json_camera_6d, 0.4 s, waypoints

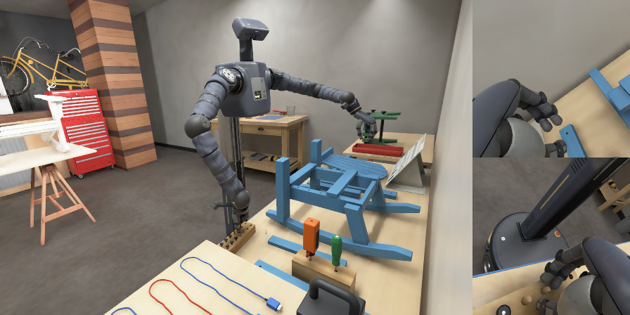R 8 313 1031, 7 95 30, -8 -29 95, 16, tips 15 31 125, 24 62 125, 6 63 126, -10 40 66, -21 39 59. L 664 -104 1190, 7 95 30, -76 -14 63, 17, tips 15 -31 124, 24 -62 125, 6 -63 125, -10 -40 66, -21 -39 60. Base. Camera 664, -7 -95 -30
{"right": {"position": [0.008, 0.313, 1.031], "rotation": [-0.994, 0.096, -0.057, -0.083, -0.293, 0.952], "gripper": 0.016, "thumb": [0.015, 0.031, 0.125], "index": [0.024, 0.062, 0.125], "middle": [0.006, 0.063, 0.126], "ring": [-0.010, 0.040, 0.066], "little": [-0.021, 0.039, 0.059]}, "left": {"position": [0.664, -0.104, 1.190], "rotation": [-0.641, 0.277, -0.716, -0.764, -0.140, 0.630], "gripper": 0.017, "thumb": [0.015, -0.031, 0.124], "index": [0.024, -0.062, 0.125], "middle": [0.006, -0.063, 0.125], "ring": [-0.010, -0.040, 0.066], "little": [-0.021, -0.039, 0.060]}, "base": [0.000, 0.000, 0.000]}

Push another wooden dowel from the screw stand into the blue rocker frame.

{"right": {"position": [0.008, 0.313, 1.031], "rotation": [-0.995, 0.088, -0.047, -0.071, -0.296, 0.953], "gripper": 0.003, "thumb": [0.015, 0.039, 0.125], "index": [0.024, 0.056, 0.125], "middle": [0.006, 0.055, 0.126], "ring": [-0.010, 0.040, 0.066], "little": [-0.021, 0.039, 0.059]}, "left": {"position": [0.663, -0.104, 1.190], "rotation": [-0.640, 0.279, -0.716, -0.765, -0.139, 0.629], "gripper": 0.017, "thumb": [0.015, -0.031, 0.124], "index": [0.024, -0.063, 0.125], "middle": [0.006, -0.063, 0.125], "ring": [-0.010, -0.040, 0.067], "little": [-0.021, -0.039, 0.060]}, "base": [0.000, 0.000, -0.001]}
